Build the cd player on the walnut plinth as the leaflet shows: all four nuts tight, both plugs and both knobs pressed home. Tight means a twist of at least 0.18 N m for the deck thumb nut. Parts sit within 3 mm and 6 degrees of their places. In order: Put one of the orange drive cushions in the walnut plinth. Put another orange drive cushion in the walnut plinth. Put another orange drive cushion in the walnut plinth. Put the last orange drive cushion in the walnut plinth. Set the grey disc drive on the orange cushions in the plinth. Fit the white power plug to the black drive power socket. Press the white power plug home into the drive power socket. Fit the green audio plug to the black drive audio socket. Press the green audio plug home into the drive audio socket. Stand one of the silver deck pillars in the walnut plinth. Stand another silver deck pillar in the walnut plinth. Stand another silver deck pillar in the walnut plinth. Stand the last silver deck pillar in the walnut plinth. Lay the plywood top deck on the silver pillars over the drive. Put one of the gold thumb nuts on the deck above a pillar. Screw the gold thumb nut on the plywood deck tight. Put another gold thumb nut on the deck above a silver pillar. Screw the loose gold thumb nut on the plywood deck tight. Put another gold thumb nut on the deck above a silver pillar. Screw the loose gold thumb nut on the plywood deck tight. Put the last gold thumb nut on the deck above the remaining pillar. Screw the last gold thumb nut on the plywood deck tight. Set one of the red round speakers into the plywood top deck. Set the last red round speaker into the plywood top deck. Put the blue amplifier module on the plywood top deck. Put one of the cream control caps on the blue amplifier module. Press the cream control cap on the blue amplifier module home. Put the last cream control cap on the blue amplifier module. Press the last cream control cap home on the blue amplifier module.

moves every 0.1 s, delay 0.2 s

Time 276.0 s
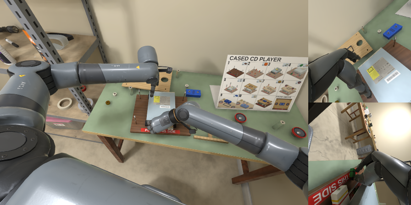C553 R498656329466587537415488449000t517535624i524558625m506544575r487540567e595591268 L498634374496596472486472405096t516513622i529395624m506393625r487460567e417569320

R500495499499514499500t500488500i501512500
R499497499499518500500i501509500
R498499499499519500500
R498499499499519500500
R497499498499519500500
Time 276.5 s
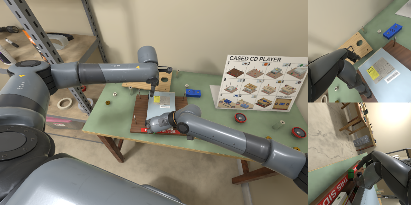C553 R498655329476587542405488471016t516524624i526569625m506544575r487540567e598592265 L498634374496596472486472405096t516513622i529395624m506393625r487460567e416569320

R497498498500519500500
R498499499500520500500
R499499500500520500500
R499499500500520499500
R499499500499519499500
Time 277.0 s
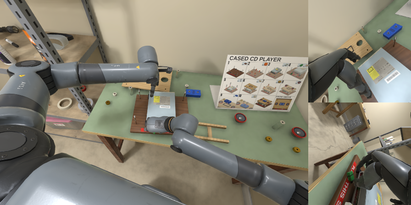C553 R497654329491588546401487506017t516523624i526570625m506544575r487540567e594605252 L498634374496596472486472405096t516513622i529395624m506393625r487460567e416569320

R498500500499519500500
R498500500500519500500
R498499499500518499500
R498499500500518499500
R499499500499518499500
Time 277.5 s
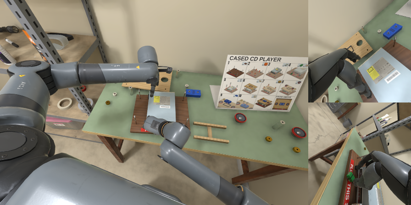C553 R497654329508589544410488541017t516523624i526570625m506544575r487540567e581618238 L498634374496596472486472405096t516513622i529395624m506393625r487460567e416569320

R499499500499516500500
R499499500500510500500
R499500500500504499500
R500500500
hold
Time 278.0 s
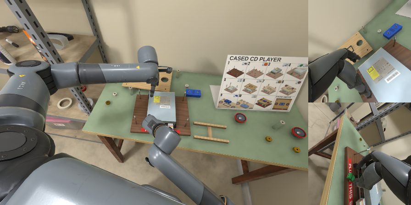C553 R497653329519590539423489563017t516523624i526570625m506544575r487540567e568623231 L498634374496596472486472405096t516513622i529395624m506393625r487460567e417569320

hold
hold
R503504499501505500500e499501497
R506509498501510500500e499501496
R505511498500510500500e498501496
R503509498500506500500
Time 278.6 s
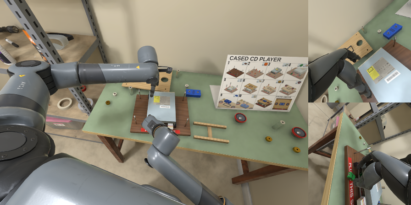C553 R498654328522590539427489567017t516523624i526570625m506544575r487540567e567623231 L498634374496596472486472405096t516513622i529395624m506393625r487460567e417569320

R502507499500503500500
R501506500
hold
R500501500
hold
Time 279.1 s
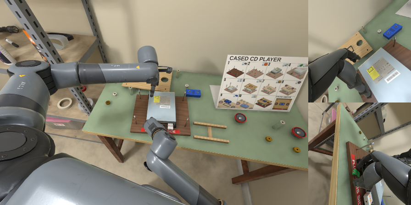C553 R500659328525590536433489573017t516523624i526570625m506544575r487540567e566624229 L498634374496596472486472405096t516513622i529395624m506393625r487460567e417569320

hold
R500502500t500506500i499495500
R500503500
hold
Rt500504500i499494500
Rt500504500i499493500
Rt500504500
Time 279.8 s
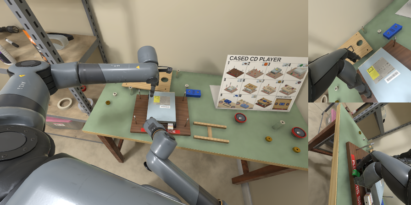C553 R499659328524590537432488573011t517528624i525568625m506544575r487540567e566624229 L498634374496596473486472405096t516513622i529395624m506393625r487460567e417569320

Rt500504500i499491499
Rt500504500i499490499
Rt500504500i499490499
Rt501503499i500492498m500500499r500500499
Rt501507498i499489496m500500497r500500497
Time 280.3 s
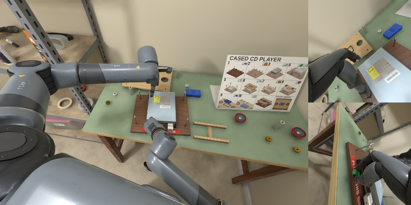C553 R499658328524590537432488573004t516533624i525563627m506544575r487540567e566624229 L498634374496596472486472405096t516513622i529395624m506393625r487460567e417569320

Rt502509497i499488495
Rm500500497r500500497
Rt502511497i499486496m500500497r500500497
Rm500500497r500500497
Rm500500497r500500497
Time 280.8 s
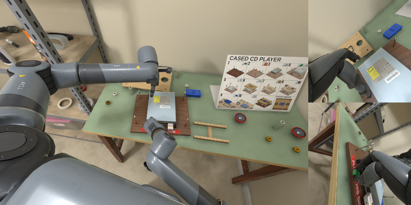C553 R499658328524590537432488573003t516533623i525562626m506544572r487540564e566624229 L498634374496596472486472405096t516513622i529395624m506393625r487460567e417569320

hold
Rm500500497r500500497
R502505499499500500500
R503505499502500504500
R503505498504500507500t503510497m500500497r500501498
R503505498503500506500
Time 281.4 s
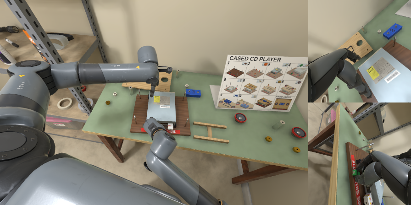C553 R499658328524590537432487573002t515533623i525561626m506544567r487540559e566624229 L498634374496596473486472405096t516513622i529395624m506393625r487460567e417569320

hold
Rt505510498m500501499r500502499 L499500501
R500504501500500500500
hold
R501505500
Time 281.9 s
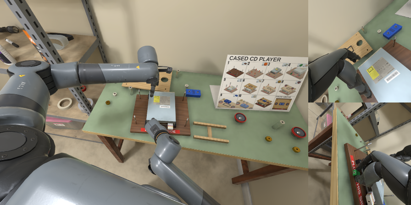C553 R499659328516589542434479572002t514534623i525561626m506544564r487541557e568624225 L498633374496596473486472405096t516513622i529395624m506393625r487460567e416569321

hold
hold
R501503500t506513496i499484494 L500506501
R501501500t506514496i498483493 L501512502
R501499501 L501517502
R501496500t506514496 L501519502
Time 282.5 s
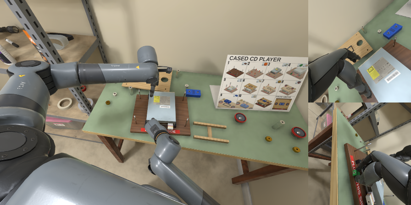C553 R499659328517589542434479572002t514534623i525561626m506545564r486543556e568624225 L498634374496596473486472405096t516513622i529395624m506393625r487460567e417569321

R500493500500499500500t505512497i498485495 L501521501
R499491500500497500500t504508498i499489497 L501519501
R499491500500493500500t504507498i499491497r500500501 L501516501e503504500
R499492499500490500500t503509498m500500501 L500513501
R499495499501487500500r500499502 L500511500
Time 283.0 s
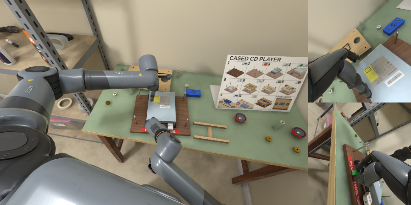C553 R500656328516589542432479570003t516533624i525561626m506545564r486543556e569623226 L498644375496596472486472405096t516513622i529395624m506393625r487460567e419574320

R498497500501485501500m500499502 L500510499
R498499500500486501500 L500509498
R498500500500489501500t502510497i499490497 L500507497
R499500500500490500500t502509497i499491497 L500504497
R499500500500491500500 L500502497
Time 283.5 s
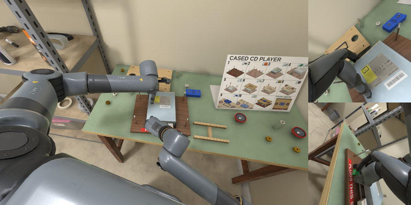C553 R498653328505589546418478552004t517532624i525561626m506544565r487542558e580619233 L498650375496596472486472405096t516513622i529395624m506393625r487460567e420576320

R499499500500491500500 L500502497
R499500500500491500500 L500503499
R499500500500494501500 Lt501500500
R500500500 Lt501500500
L499501499
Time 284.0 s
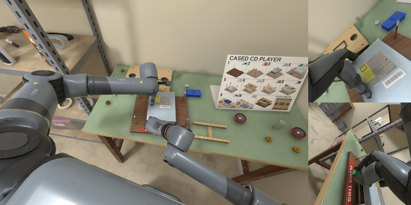C553 R497653328497589546410478537003t517532624i525561626m506544566r487542558e588614240 L498652374496596472486472405096t516513622i529395624m506393625r487460567e420576319

hold
Lt501498501
hold
hold
hold
R499500502500497498500t501510498i499490497 Lt501497501
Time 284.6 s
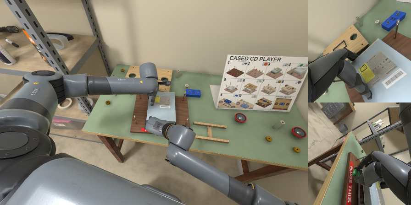C553 R497653328496589546409477535003t517532624i525561626m506544566r487542558e589613240 L498652374496596472486472405096t517514621i529395624m506393625r487460567e420576319

R499500504499494496500 Li500498499
R500499505499493495500m500501499r500501499
R500499505499493496500 Li500498499
R499499503499496498500 Li500497499
R500499501499499499500
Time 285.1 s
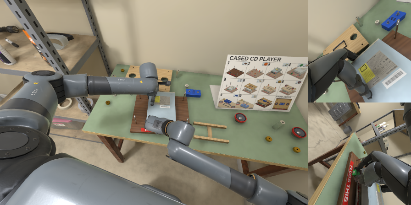C553 R497653329497589545405483528003t516533624i525561626m506545565r487542558e591610246 L498652374496596472486472405096t517514621i529396624m506393625r487460567e420576319

Lt500496502i500496499
R500500500 Li500499500
hold
Lt500496501
hold
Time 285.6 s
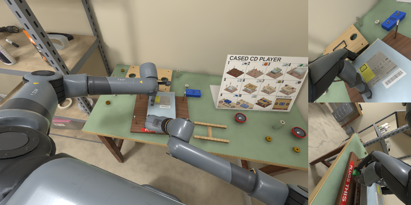C553 R497653330497590544405485526004t516533624i525561626m506545565r486543557e592608250 L498652374496596472486472405096t517513622i529393623m506393625r487460567e420576319

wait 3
R500500500
hold
Lt500497500
Lt500498500
Lt500500499
Rt503510497 Lt500502499
R499500500501501501500 Lt500504498
R499500499503503502500
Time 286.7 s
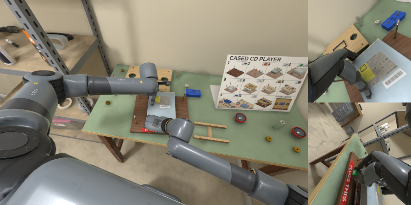C553 R496653330497590544405485526004t516533624i525561626m506545565r486543557e592608250 L498652374496596472486472405096t517513620i529393623m506393625r487460567e420576319

R499500500503504501500
hold
R500500502 Lt500498502
L500500499t500497503
R500500502
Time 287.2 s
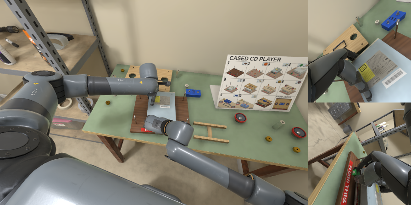C553 R496653330498588547406482529003t516533624i525561626m506545565r486543557e590611246 L498652374496596472486472405096t517516619i529393623m506393625r487460567e420577319

R500500502 Lt500497502
hold
Lt501496501
hold
Lt501496501
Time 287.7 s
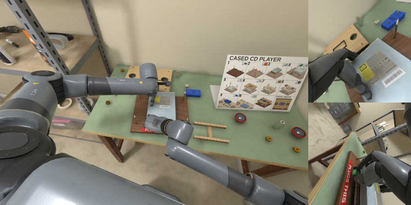C553 R496653331498588547406482529003t516533624i525561626m506545565r486543557e590610247 L498652374496596472486472405096t517515621i529393623m506393625r487460567e420576319

hold
L500501500t500496502
hold
hold
L500501500
hold
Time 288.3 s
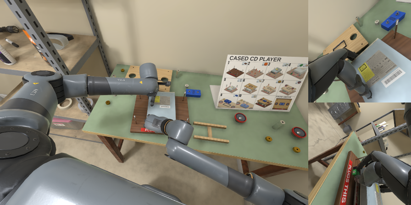C553 R496653331498588547406482529003t517533624i525561626m506545565r486543557e590610247 L498652374496596472486472405096t517513622i529393623m506393625r487460567e420576319

R500500501
R501500502 Lt501496501
L500501499
R501501502i499489497
Rt502512497i499488496m500500499 Li500501500
Rt503513496i499486495r500500499 L500502500
Rt503515495i499484494
Rt503517495i499483494 Lt501497501
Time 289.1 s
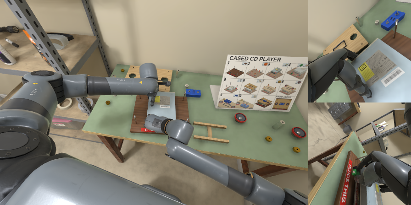C553 R496653331498588547406482529003t517533624i525561626m506545565r486543557e590610247 L498652373496596472486472405096t517512622i529393623m506393625r487460567e420576319

R500500502t503518494i498482493
hold
hold
Lt501498500
Lt501497500
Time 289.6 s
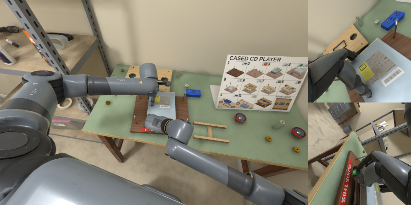C553 R496653331498588547406482529003t516533624i525561626m506545564r486543557e590610248 L498652373496596472486472405096t517512622i529394623m506393625r487460567e419576320

hold
Lt501496501
hold
hold
hold
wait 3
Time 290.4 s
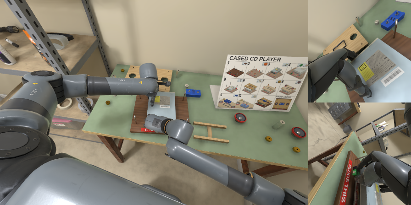C553 R496653331498588547406482529003t516533624i525561626m506545564r486543557e590610248 L498652373496596472486472405096t517511622i529394623m506393625r487460567e419576320

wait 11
Li500502500
Li500503501
Li500505501
Li499506502
Li499507502
Li499508502
Li499509503
Li499510503
Li499511503
Rt503511497i499489497
Rt501502500i500498500 L499502498i499511502
R500500501t500499500i500501500
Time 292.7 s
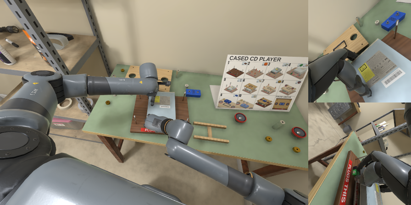C553 R496653331498588547406482529003t516533624i525561626m506545564r486543557e590610247 L498652374496596472486472405096t517511622i529398625m506393625r487460567e419576319

Rt499498500i500501500
Rt499498499i500502499
Rt500498499i500502499 Lt500497500
Rt501493500i501507499m500499503r500499503
Rm500499507r500499505
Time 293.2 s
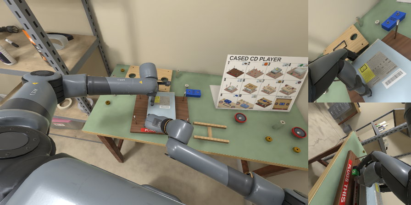C553 R496653331498588547406482529007t516531624i525563626m506545564r486543557e590610247 L498652373496596472486472405096t518511622i528400625m506393625r487460567e419576319

Ri500504500m500498507r500499505
R500500499t500498500m500500507r500499506 Lt499497501
Ri500499500m500500505r500499505 L500502498t499498501
Rr500499504
R500500499
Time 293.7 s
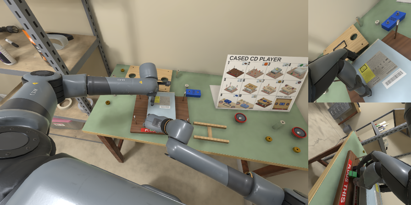C553 R496653331498588547406482529015t517524624i526569625m506543571r487541562e590610247 L498652373496596472486472405096t518510621i528400625m506393625r487460567e419576319

Rr500500501
Rr500500501
Lt499497500
R500499497498498500500
R499499491494495498500
R500499487491493496500
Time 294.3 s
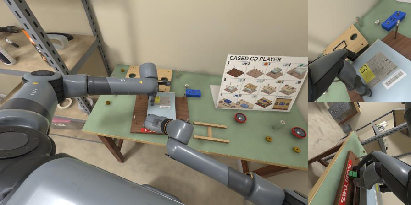C553 R496653331498588547406482529015t517524624i525568625m506543575r487540567e590610247 L498652373496596472487472405096t517511622i528401625m506393625r487460567e419576319

R503499488489491496500
R506500493487490496500 Lt500497501
R508500498486490495500
R509501502487491495500
R508500504489492496500e501473527 Lt500497501
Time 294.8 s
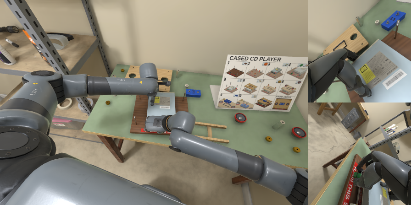C553 R498653325498596529402493516015t517524624i525568625m506543575r487540567e595600258 L498652373496596472487472405096t517511621i528402625m506393625r487460567e419576319

R506500503491493497500
R504500502
hold
hold
hold
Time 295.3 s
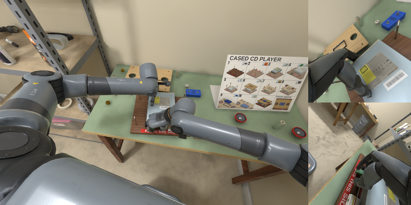C553 R501654326502599515400501505015t517524624i525568625m506543575r487540567e596589269 L498652373496596472487472405096t517512622i528404626m506393625r487460567e420576319

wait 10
Li500504501
hold
hold
hold
Li500503500
hold
Li500502500
Lt501497500
Li500503501
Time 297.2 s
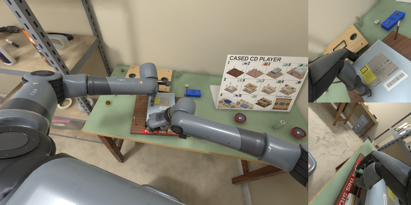C553 R501654326502599515400501505015t517524624i525568625m506543575r487540567e596589269 L498652373496596472486472405095t517511622i528404626m506393625r487460567e419576319

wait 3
Li500502501
Li500502501
Li500501500
Li500501500
Li500499499
Lt500498501i500498499
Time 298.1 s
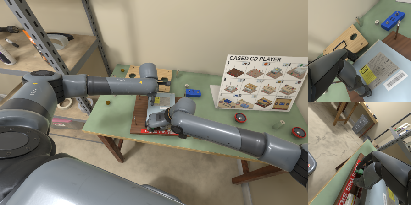C553 R501654326502599515400501505015t517524624i525568625m506543575r487540567e596589269 L498652373496596472486472405095t518510622i528403626m506393625r487460567e419576319

Li500497499
R499500499504497499500 Li500496499
R497501496509494497500 Li501493499
R496502494513492496500 Li501494499
R495501494514492496500
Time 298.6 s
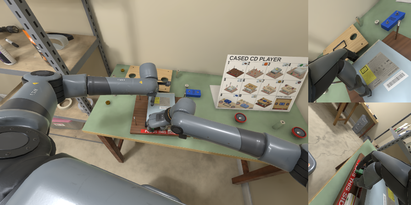C553 R501654326502599517400501504015t517524624i525568625m506543575r487540567e596589269 L498652373496596472486472405096t518510622i528400625m506393625r487460567e419576319

R495502494514492496500 Li500498500
R495502494514492496500
R496502495514492496500 Lt499498500
R496502495514491496500
R496502495514491496500
